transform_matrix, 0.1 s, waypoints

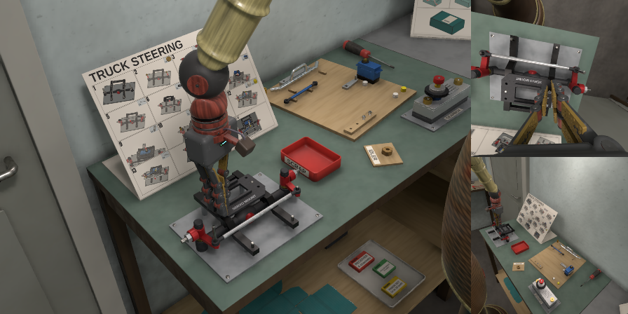R 437 442 964, -3 1 -100, -30 95 2, 8. Base. Camera -200 773 1621, 68 -40 -61, -55 -83 -7
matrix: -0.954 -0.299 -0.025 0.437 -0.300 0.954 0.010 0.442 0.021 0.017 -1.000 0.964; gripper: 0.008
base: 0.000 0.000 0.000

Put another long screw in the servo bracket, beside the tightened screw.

matrix: -0.954 -0.299 -0.021 0.437 -0.299 0.954 0.011 0.441 0.016 0.017 -1.000 0.958; gripper: 0.007
base: 0.001 0.000 0.000
